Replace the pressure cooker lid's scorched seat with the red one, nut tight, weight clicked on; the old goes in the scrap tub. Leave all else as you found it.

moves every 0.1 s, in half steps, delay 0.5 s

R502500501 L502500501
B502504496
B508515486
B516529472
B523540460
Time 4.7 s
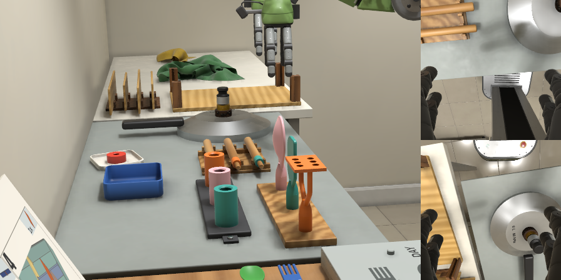C515 R533559707500600500496500400126t518426647i518574647m482574647r482426647e603524725 L535561640500600500504500600126t518574647i518426647m482426647r482574647e606524627

R492500485 L492504485 B527547453
B529550452
B527547454
B522539461
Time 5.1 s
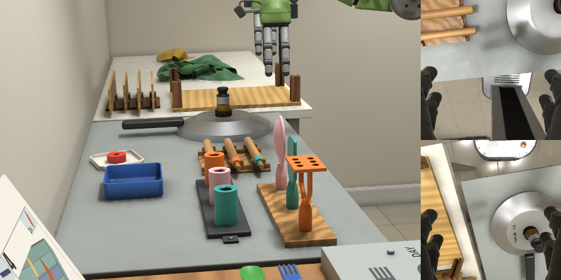C515 R532559707499600499492499400126t518426647i518574647m482574647r482426647e602524720 L531560640499600499508501600126t518574647i518426647m482426647r482574647e601524622

B515527472
B507513487
hold
hold
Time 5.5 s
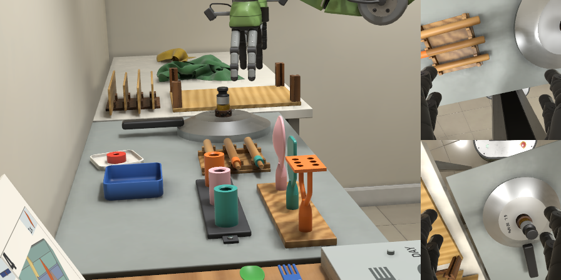C515 R523559697500600500479500402126t518426647i518574647m482574647r482426647e595524703 L513561631500600500521499598126t518574647i518426647m482426647r482574647e581524606

hold
hold
hold
hold
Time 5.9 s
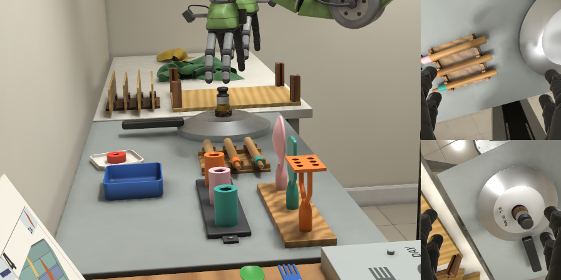C515 R520559696500600500474500404126t518426647i518574647m482574647r482426647e593524698 L506561630500600500526500596126t518574647i518426647m482426647r482574647e573524601

hold
hold
hold
R500502498500506500500t500504500i500496500m500496500r500504500 L489500513500484500500t500495500i500505500m500505500r500495500
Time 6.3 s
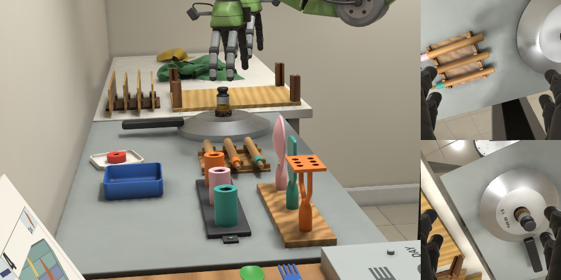C515 R521559696500600500474500403126t518426647i518574647m482574647r482426647e592524698 L507561631500600500526500596126t518574647i518426647m482426647r482574647e573524602

R495504493500514500500t500510500i500490500m500490500r500510500 L472506523500466500500t500490500i500510500m500510500r500490500
R489508489500522500500t500512500i500489500m500489500r500511500 L461510530500450500500t500488500i500512500m500512500r500488500
R487510487500526500500t500510500i500489500m500489500r500511500 L465512533502440502500t500490500i500511500m500511500r500489500
R487512485500530500500t500507500i500489500m500489500r500511500 L479510530507440511500t500493500i500504500m500504500r500496500
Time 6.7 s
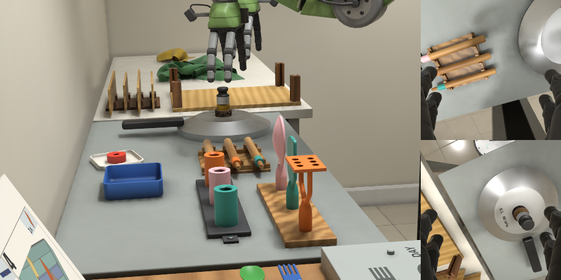C515 R520559696500600500474500403126t518426647i518574647m482574647r482426647e592524698 L507561630500600500526500596126t518574647i518426647m482426647r482574647e573524601

R487510485500534500500t500505500i500489500m500489500r500511500e492506499 L496510522512444523500t500496500i500504500m500504500r500496500e519548494
R490510483500534502500t500505500i500489500m500489500r500511500 L509510515517448532500t500504501i500505501m500505501r500495501
R490510483500534502500t500506500i500489500m500489500r500511500 L517510512523452536500t500504500i500501500m500501500r500499500
R486512483500534500500t500507500i500489500m500489500r500511500 L523508508527452537500t500498500i500501500m500501500r500499500
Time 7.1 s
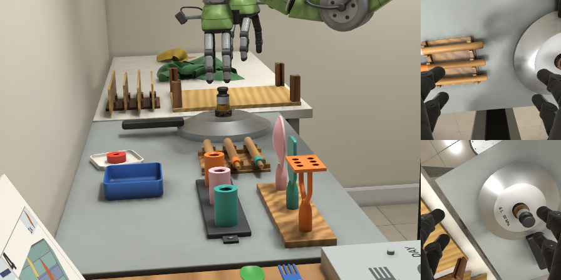C515 R518561694500600500460500408107t518439647i518562647m482562647r482438647e590526697 L500563636500600500493500600107t518561647i518439647m482439647r482561647e565528605

R483514484500534500500t500508500i500489500m500489500r500511500 L527512509529454535500i500504500m500504500r500495500
R483512484500534500500t500509500i500489500m500489500r500511500 L531516513533454533500t500498499i500500499m500500499r500500499e584522426
R487510485500534502500t500509500i500488500m500488500r500512500 L534518517537456532500t500497500i500503500m500503500r500497500
R489508485500534502500t500509500i500488500m500488500r500512500 L537520528541458532500t500500499i500498500m500498500r500503500
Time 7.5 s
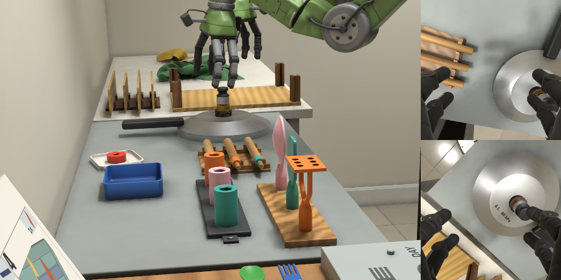C515 R515563691500600500439500421087t518446647i518548647m482548647r482452647e587528697 L499565640478597508458483589102t518561648i518443647m482443647r482557647e572541602

R489508485498536500500t500509500i500489500m500489500r500511500 L537520534543460530500r500502500
R487508487498534500500t500512499i500494499m500494499r500506499e490494497 L531518535544458518500t500501500e502494438
R487508487500534500500t500512499i500496499m500496499r500504499e498490500 L523516532546458506500e473496449
R485510485500534502500t500502499i500497499m500497499r500503499 L517514530548456501500
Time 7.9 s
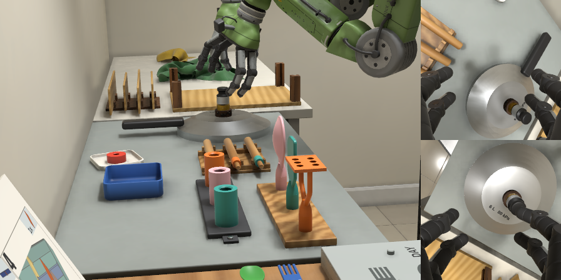C515 R512566687500600501421500439063t518456647i518535647m482535647r482465647e583531696 L505568644451586517440453565097t518557647i518445647m482445647r482555647e588548587

R481508484500534502500t500502499i500492498m500492498r500508498 L515512528549456495500
R483506484500532500500t500502500i500499500m500499500r500501500e482502494 L513510527549456491500e486504497
R487504485500528500500e486492495 L515512528549456491500e472506501
R491502489500520500500t500503501 L515512530549458491500
